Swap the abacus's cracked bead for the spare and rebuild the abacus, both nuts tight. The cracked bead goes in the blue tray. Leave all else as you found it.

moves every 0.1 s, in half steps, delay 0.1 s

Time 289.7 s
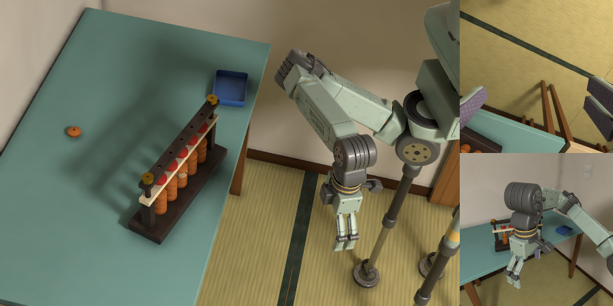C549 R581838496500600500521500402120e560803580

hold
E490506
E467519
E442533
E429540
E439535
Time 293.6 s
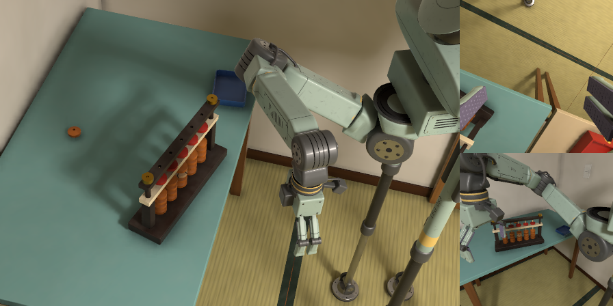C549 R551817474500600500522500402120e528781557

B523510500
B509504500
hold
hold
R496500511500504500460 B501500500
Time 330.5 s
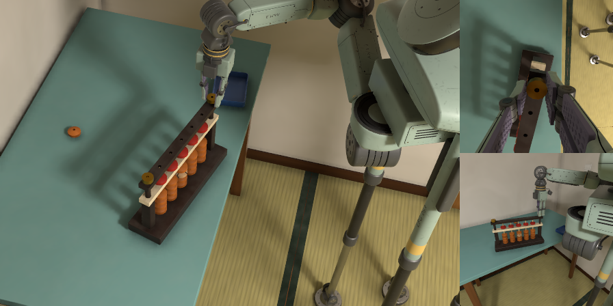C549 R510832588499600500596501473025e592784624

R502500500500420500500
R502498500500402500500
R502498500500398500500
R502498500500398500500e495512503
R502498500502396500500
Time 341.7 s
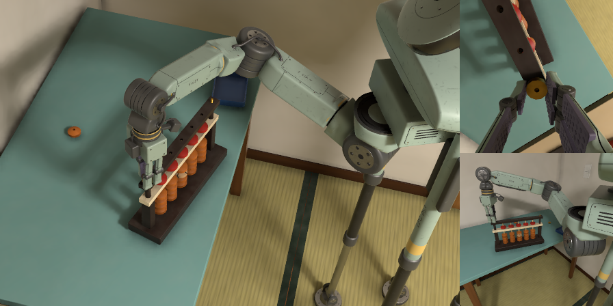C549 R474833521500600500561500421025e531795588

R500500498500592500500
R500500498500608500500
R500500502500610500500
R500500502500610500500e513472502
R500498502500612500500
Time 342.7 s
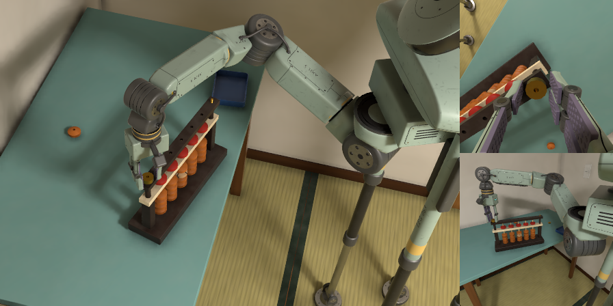C549 R474833521500600500403500474035e534784587

R500500500500610500500e500500500
R500500500500612500500e500502502
R500502500500608500500e502496500
R500500500500610500500e500502502
R500498500500608500500
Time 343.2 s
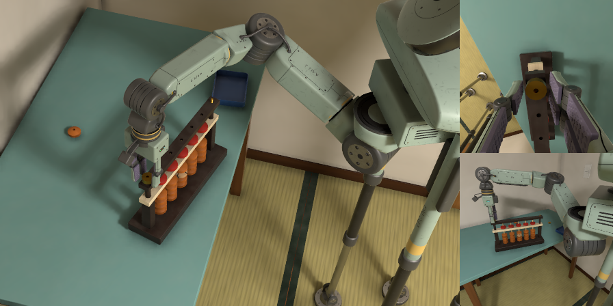C549 R474833521500600500428500570035e535784587

R500500500500610500500e498506502
R500500500500608500500
R500502500500610500500e500498498
R500498500500610500500e498504500
R500500500500608500500
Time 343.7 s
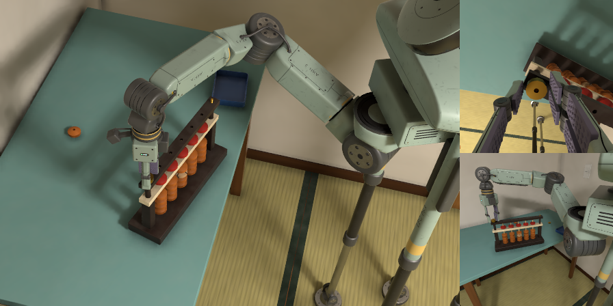C549 R474833521500600500523500597035e535784587

R500500500500608500500e498506500
R500500500500612500500
R500502500500610500500e500496498
R500498502500610500500e498504502
R500500500500608500500
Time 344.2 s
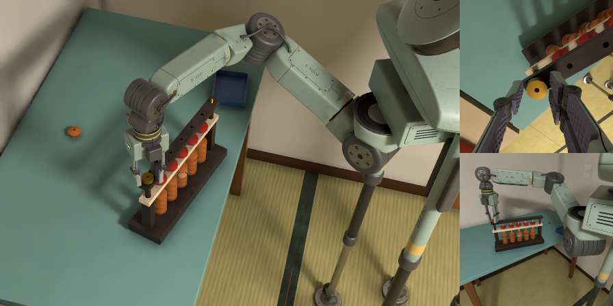C549 R474833521500600500595500530035e535784587

R500500500500610500500
R500498500500600500500e509478494
R500500500500566500500
hold
hold
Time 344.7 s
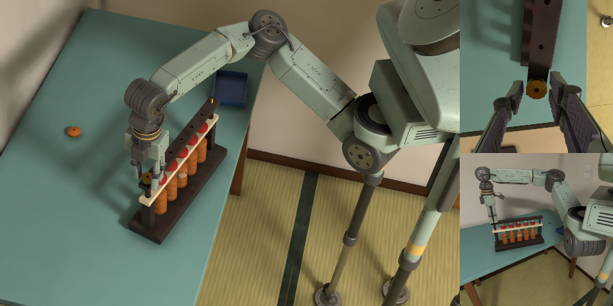C549 R474833521500600500592500462035e536780586

hold
R500500500500496500487
R500500500500488500500
R500500500500452500500
R500500500500412500500
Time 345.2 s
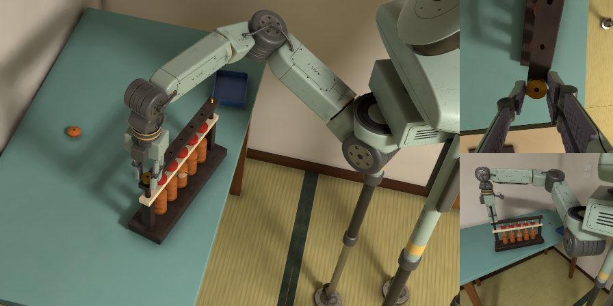C549 R474833521500600500597500477026e536781586

R500500500500394498494
R500500500500392500500
R502500500500390500500
R502500500500392500500
R502500500500390500500
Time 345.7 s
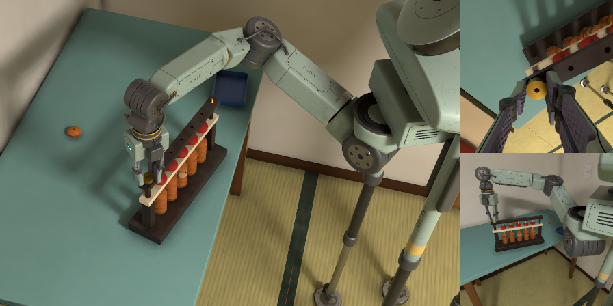C549 R474833521500600500571500571025e533788587

R502500500500392498500
R500500500500392498500
R500500500500390500500
R500500500500390500500e496510501
R500500500500390500500e500498500
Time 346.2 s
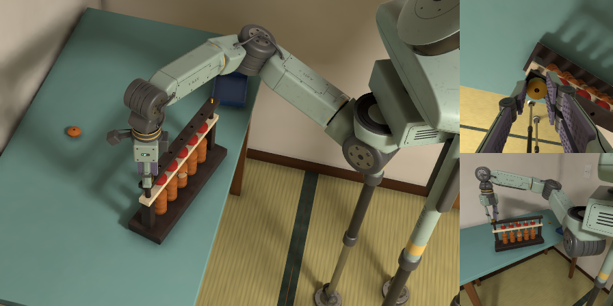C549 R474833521500600500476500597025e531793587

R500500502500392500500
R500500502500392500500
R500500502500392500500e502496502
R500500500500390500500
R498500500500392500500
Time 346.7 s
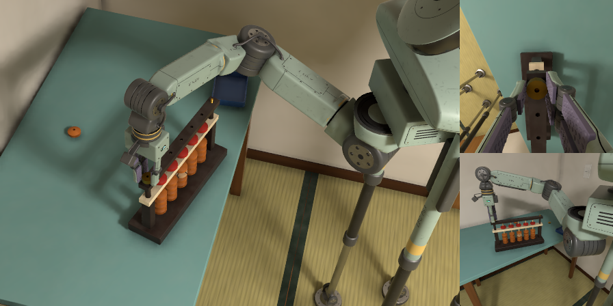C549 R474833521500600500405500532025e531793588

R498500500500390500500e504492501
R498500500500392500500
R498500500500390500500
R498500500500390500500e502494500
R498500500500392500500e504486499
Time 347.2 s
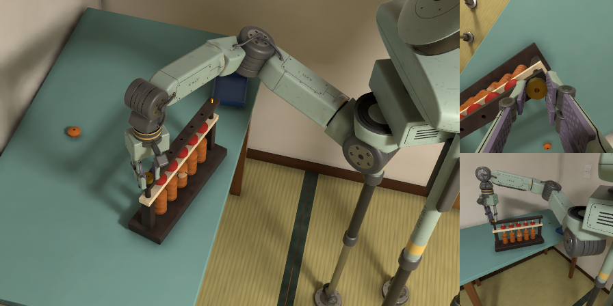C549 R474833521500600500424500435025e531793588

R498500500500394500500
R498500498500388500500e498508500
R498500498500388500500e502492498
R498500498500392500500
R498500498500392500500
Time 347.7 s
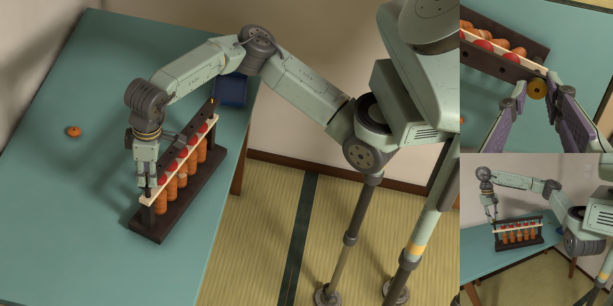C549 R474833521500600500515500401025e531793588

R500500498500398500500
R500500498500436500500
R500500498500478500500
hold
hold
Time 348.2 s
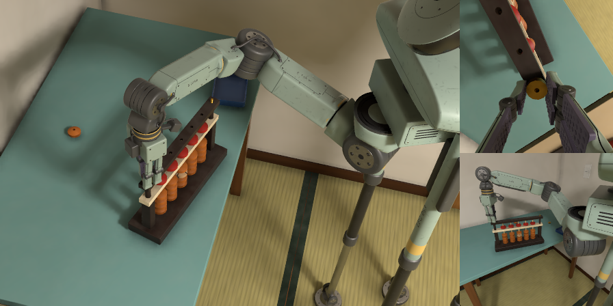C549 R474833521500600500560500420025e530796587

R500500498500544500510
R500500498500590500500
R500500500500606500500e511474502
R500500500498606500500
R500500500500608500500
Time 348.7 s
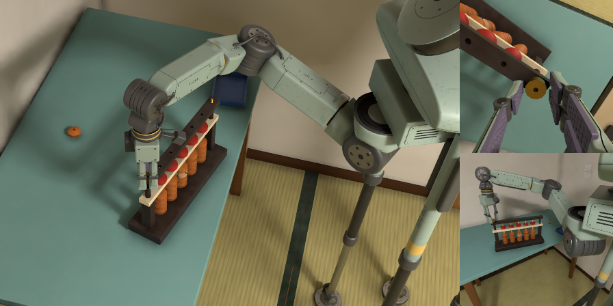C549 R474833521500600500491500400035e532791588

R500500500500606500500
R500500500500608500500
R500498502500610502500
R500498502500606500500
R500500500500606500500
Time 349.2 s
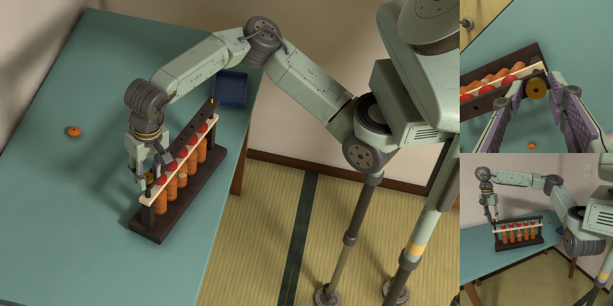C549 R474833521500600500411500454035e534785587

R500502500500606500500e502496500
R500500500500608500500
R500500500498608500500e500502502
R500498500500608502500e498504502
R500500500500608500500
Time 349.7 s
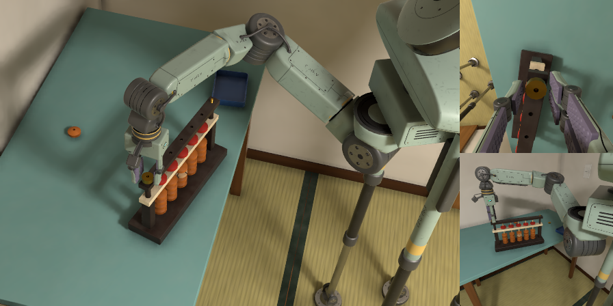C549 R474833521500600500414500551035e535784587

R500500498500606500500e500502500
R500500500500606500500
R500502500500608500500e498506500
R500498502500606500500e496508503
R500500500500608500500
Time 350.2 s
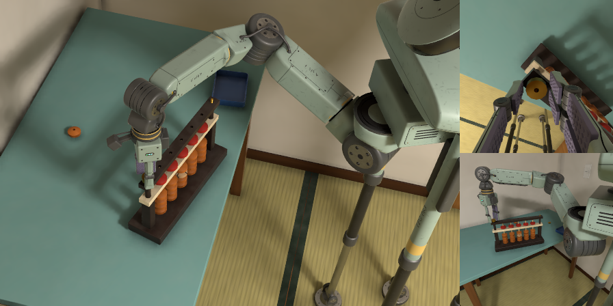C549 R474833521500600500497500600035e534784587

R500500500500606500500e500500500
R500500500500606500500e498504500
R500502500500606500500e502496500
R500500500500610500500e500500500
R500498500500606500500
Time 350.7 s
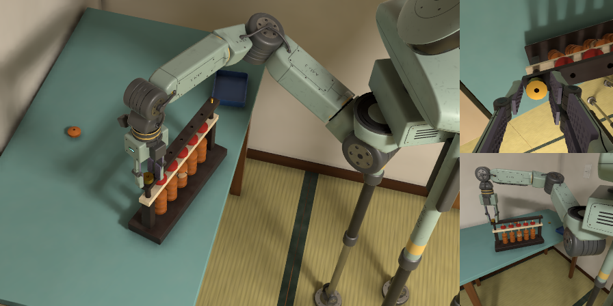C549 R474833521500600500583500556035e535783587

R498500500500598500500e502496500
R500500500500564500500
R502502500500522500500
R500500500
hold
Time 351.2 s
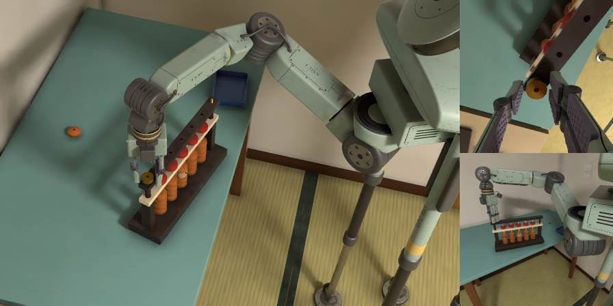C549 R474833521500600500599500512035e535783587

R500500500500500500486
R500500500500498500500
R500500500500486500500
R500500500500450500500
R500500500500414500500e488528502
R500500500500398500500
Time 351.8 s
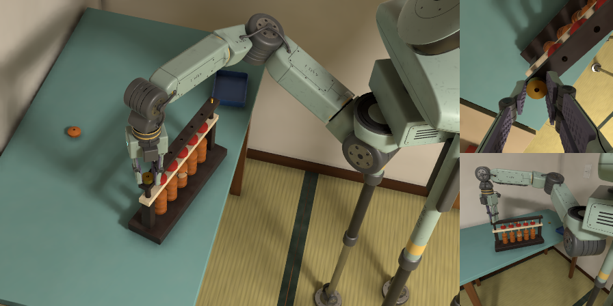C549 R474833521500600500589500546026e534785587

R500500500500394500494
R500500500500394500500
R500500500500394500500
R500500500500394500500
R500500500500392500500
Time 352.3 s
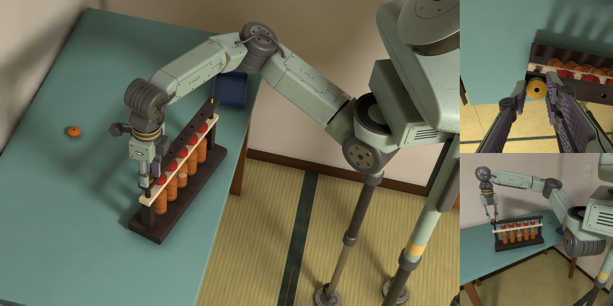C549 R474833521500600500510500600025e531792588

R500500500500394500500e498504500
R500500500500390500500e500496500
R500500500500394500500
R498500500500394500500e498508500
R498500500500392500500e504492499
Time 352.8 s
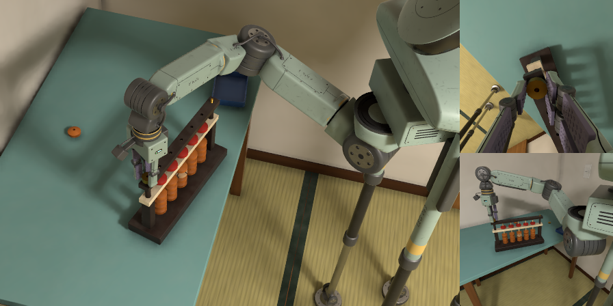C549 R474833521500600500421500561025e531793588

R498500500500394500500
R498500500500394500500
R498500500500392500500e502494502
R498500500500392500500
R498500500500394500500
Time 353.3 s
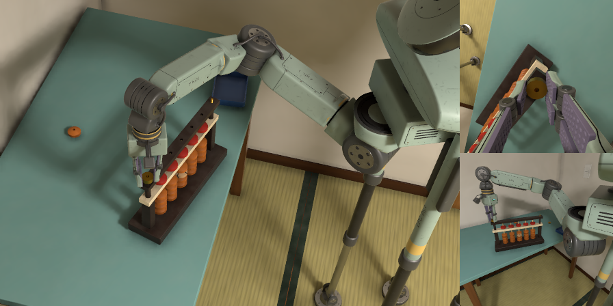C549 R474833521500600500406500467025e531793588

R498500498500392500500e498506498
R500500498500394500500e506486501
R500500498500394500500
R500500498500392500500
R500500498500394500500e502496500
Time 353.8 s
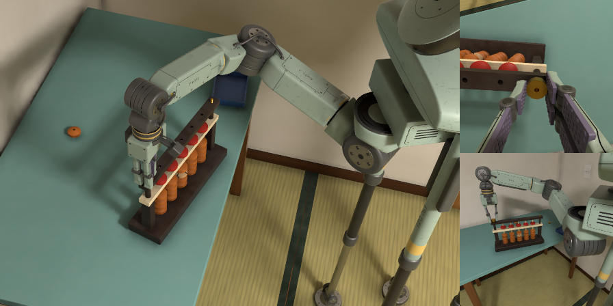C549 R474833521500600500477500403025e531794588

R500500498500392500500e504488499
R500500498500390500500
R500500498500398498500
R500500498500438500500
R500500498500478500500
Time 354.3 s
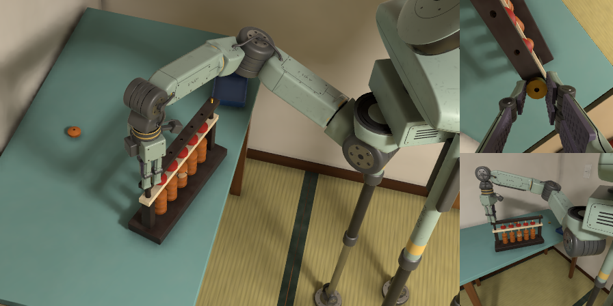C549 R474833521500600500560500420025e530795587

hold
hold
R500500500498546500510
R500500500498592500500
R502500500500610500500
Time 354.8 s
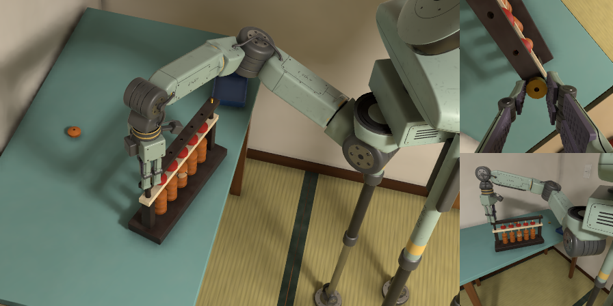C549 R474833521500600500533500406033e531793588

R500500500500612500500
R500500500500610500500
R500500500500610500500
R500500500500610500500
R500500500500610500500e514468497
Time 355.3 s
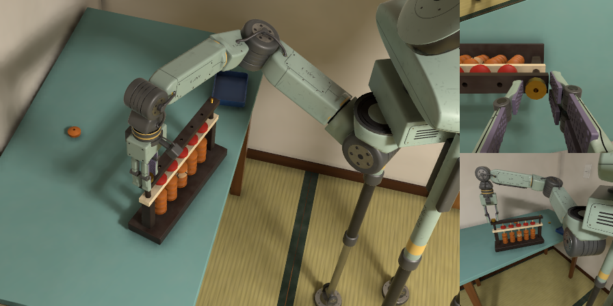C549 R474833521500600500436500423035e533787587

R500498502500612500500
R500498502500610500500e506486501
R500500500498608500500e501502504
R500502500500610500500e500500500
R500500500500608500500e498504500
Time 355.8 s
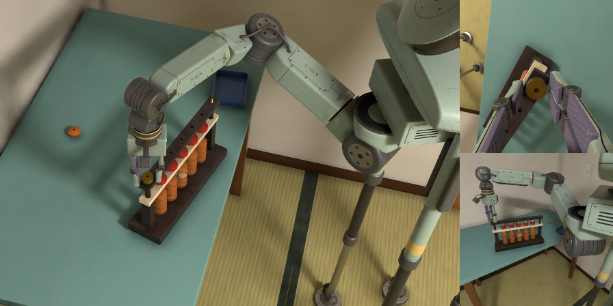C549 R474833521500600500401500516035e535783587

R500498498500608500500
R500500500500610500500e500500500
R500500500500610500500e498504500
R500502500500612500500e500502500
R500500500500608500500e498504500
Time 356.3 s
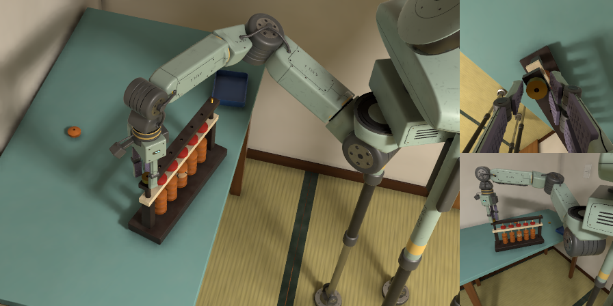C549 R474833521500600500463500593035e535783587

R500498500500608500500
R500500500500610500500e500500500
R500500500500610500500e498504500
R500502500500610500500
R500500500502608500500e500500498
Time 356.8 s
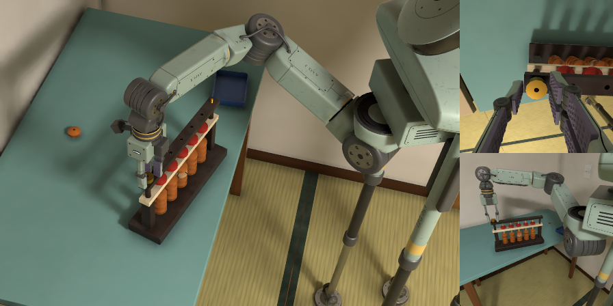C549 R474833521500600500560500580035e535783587

R500498500500610500500e498504500
R500500500500612500500e498506500
R500500502500608500500e498504500
R500500500500608500500
R498500500500602500500
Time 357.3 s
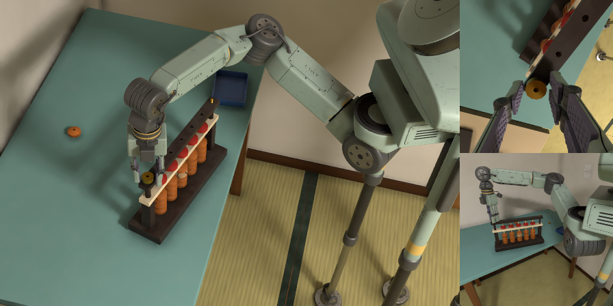C549 R474833521500600500599500489035e535783587

R500500500500564500500
hold
hold
hold
R500500500500496500486
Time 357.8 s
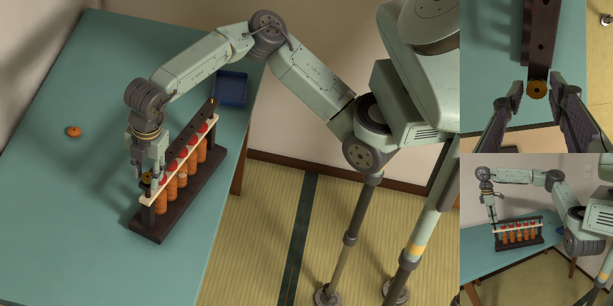C549 R474833521500600500593500462035e536780586

R500500500500488500500
R500500500500452500500
R500500500500412500500
R502500500500394500500e487532505
R502500500500390500500
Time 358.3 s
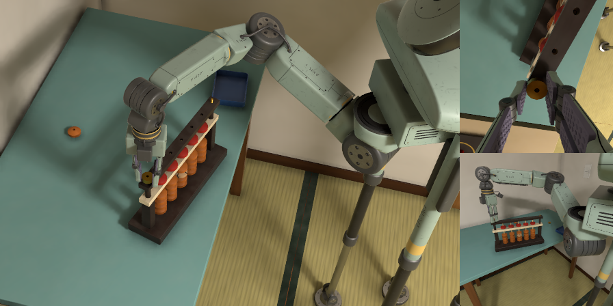C549 R474833521500600500599500516026e534785587

R502500500500390500494
R502500500500392500500
R502500500500392500500
R500500500500392500500
R500500500500392500500
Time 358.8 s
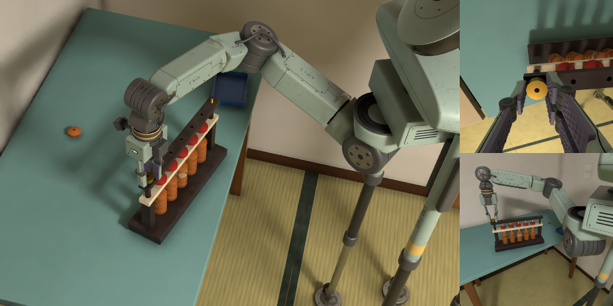C549 R474833521500600500536500593025e532791587

R500500500500394500500
R500500500500390500500e500498500
R500500502500392500500
R500500502500390500500
R500500500500392500500e502494500
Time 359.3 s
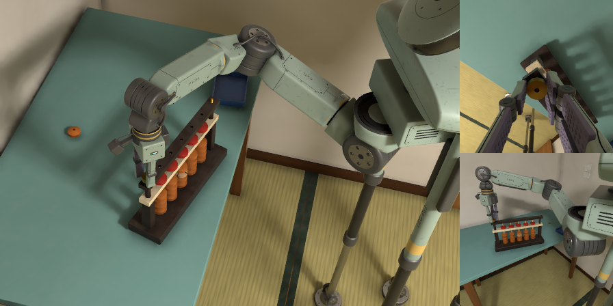C549 R474833521500600500441500580025e531794588

R500500500500390500500
R498500500500394500500
R498500500500392500500e502498502
R498500500500390502500e506486501
R498500500500388500500
